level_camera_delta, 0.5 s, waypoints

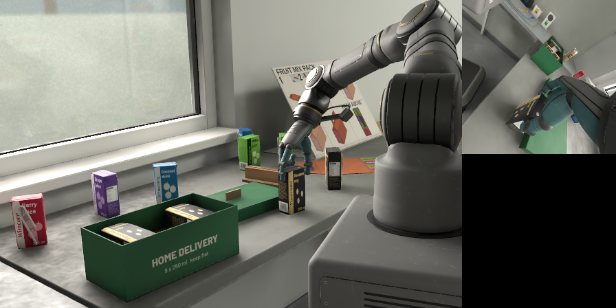R 127 319 1161, 0 100 0, -79 0 -62, 43, tips 13 1 104, 13 77 105, 5 37 62. Base. Camera 408, -1 23 97, 100 4 0

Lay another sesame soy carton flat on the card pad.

R500504500500500500492t500505500i500495500m500500500 B500500500
